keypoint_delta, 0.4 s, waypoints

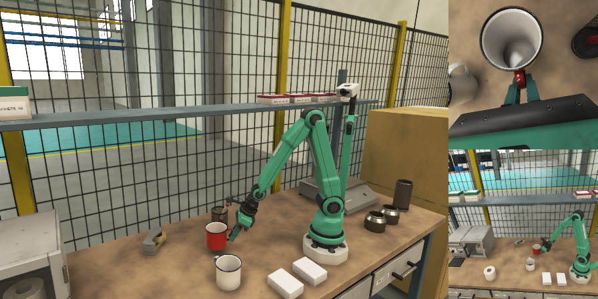R 34 613 964, -45 89 1, 2 0 100, 13. Camera 678, 0 25 97, 100 0 0

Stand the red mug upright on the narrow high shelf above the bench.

R536342498501500512500500486
